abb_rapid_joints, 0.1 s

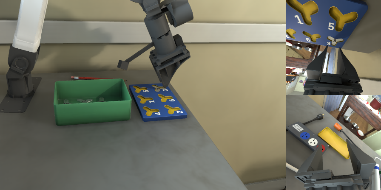R joints -62 -8 139 53 25 48, 288 -371 135, 78 45 -43, 62 -56 55, 75. L joints -4 16 108 29 91 4, 461 329 34, 45 5 -89, -14 99 -1, 33. Camera 302 -379 389, 13 86 -49, 99 -10 8
T_ROB_R: MoveAbsJ [-62.0,-7.9,139.1,52.8,25.5,48.2], vmax, fine, tool0;
T_ROB_R: g_MoveTo 75.0;
T_ROB_L: MoveAbsJ [-4.0,16.3,107.5,29.3,91.2,3.8], vmax, fine, tool0;
T_ROB_L: g_MoveTo 33.1;

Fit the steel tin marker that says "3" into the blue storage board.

T_ROB_L: MoveAbsJ [-4.0,14.0,105.3,33.4,91.2,3.9], vmax, fine, tool0;
T_ROB_L: g_MoveTo 74.4;
